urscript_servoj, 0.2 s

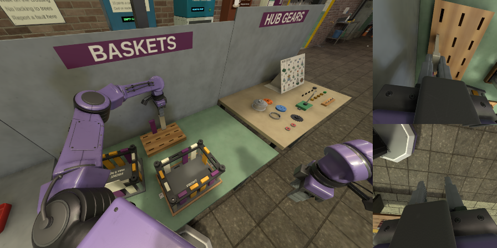R joints 142 57 42 125 84 91 131, 410 -233 1051, 0 0 -100, 97 -25 0, 38. L joints 111 48 48 59 -39 -89 -4, 606 461 983, 1 2 -100, -55 -84 -2, 13. Torso joints 792. Base. Camera 124 37 1510, 63 31 -71, 45 -90 0
servoj([2.4855, 0.9999, 0.7402, 2.1764, 1.4733, 1.5847, 2.2895]) # right
rq_move(152) # right
servoj([1.9344, 0.8334, 0.8298, 1.0305, -0.6737, -1.5518, -0.0698]) # left
rq_move(219) # left
set_torso([0.792])
set_base([0.000, 0.000, 0.0000])

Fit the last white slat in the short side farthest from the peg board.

servoj([2.4874, 1.0007, 0.7403, 2.1764, 1.4737, 1.5864, 2.2882]) # right
servoj([2.0492, 0.8460, 0.8591, 1.0764, -0.6449, -1.7025, -0.0102]) # left
rq_move(255) # left
set_base([0.000, 0.000, -0.0004])
